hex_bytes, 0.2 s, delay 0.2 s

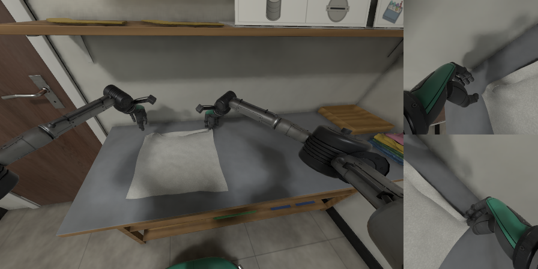R 55 452 540, 2 100 -8, -32 8 94, 0, tips 17 49 120, 29 54 125, 4 53 124, -13 49 121, -27 51 109. L -273 413 508, 0 100 -4, 16 -4 -99, 33, tips 15 -23 124, 21 -71 125, 4 -71 125, -13 -72 122, -28 -73 109. Base. Head -9 34. Camera 1282, 1 68 74, 100 -2 0

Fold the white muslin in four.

800800800800800800FFF8008008008008008008008008008008008008008008008938578087FD81873AA72800800800800800800800800800800800800800800800800800800800800
